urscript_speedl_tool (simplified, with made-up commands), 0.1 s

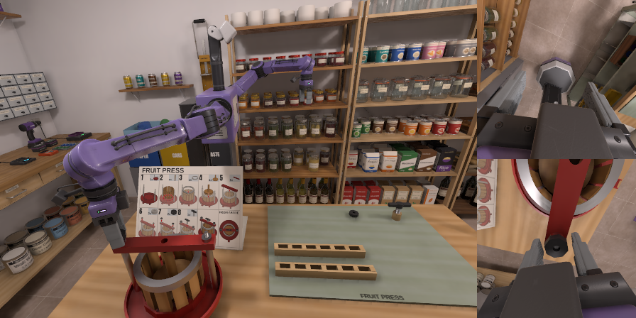R -333 383 443, 0 100 0, 37 0 -93, 48. L 395 255 1412, 1 100 0, 13 0 -99, 94. Base. Camera 625, -3 40 92, 100 7 0

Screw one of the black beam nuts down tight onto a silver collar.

right: speedl(in_tool([0.000, 0.000, 0.000, -0.04, -0.01, -0.02]), a=5)
right: rq_move(194)
left: speedl(in_tool([0.000, 0.000, 0.000, 0.00, 0.00, 0.00]), a=5)
left: rq_move(0)
set_base([0.000, 0.000, 0.00])
